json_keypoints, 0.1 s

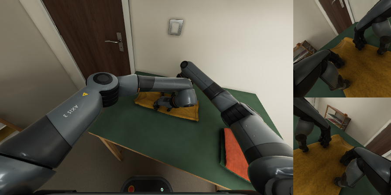R 646 -155 24, -13 6 -99, 13 99 4, 49, tips 17 14 123, 27 80 124, 6 79 124, -16 80 121. L 527 -110 22, 13 -4 -99, -53 -85 -4, 49, tips 17 -14 124, 26 -79 125, 6 -79 124, -16 -80 121. Base. Head 0 46. Camera 131 0 525, 70 0 -72, 0 -100 0
{"right": {"points": [662.2, -162.6, 142.4, 641.8, -189.6, 22.1, 651.1, -120.9, 25.1], "thumb": [16.8, 13.7, 123.3], "index": [26.6, 79.7, 124.2], "middle": [5.6, 79.4, 124.3], "ring": [-15.5, 79.7, 121.2]}, "left": {"points": [511.4, -105.3, 141.3, 509.2, -139.1, 21.1, 545.8, -80.8, 23.8], "thumb": [16.8, -13.9, 123.6], "index": [26.5, -79.1, 125.1], "middle": [5.6, -79.5, 124.4], "ring": [-15.5, -79.7, 121.0]}, "base": [0.0, 0.0, 0.000], "head": [0.001, 0.800]}

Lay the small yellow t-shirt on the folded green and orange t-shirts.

{"right": {"points": [661.4, -161.7, 137.1, 640.9, -189.0, 16.9, 650.3, -119.8, 19.9], "thumb": [16.7, 13.1, 123.3], "index": [26.8, 79.8, 124.2], "middle": [5.6, 80.0, 124.1], "ring": [-15.7, 79.0, 121.0]}, "left": {"points": [511.5, -106.4, 138.1, 509.3, -140.2, 18.0, 546.0, -81.9, 20.6], "thumb": [16.7, -13.3, 123.7], "index": [26.3, -79.1, 125.1], "middle": [5.6, -79.2, 125.1], "ring": [-15.4, -79.8, 121.0]}, "head": [-0.001, 0.799]}
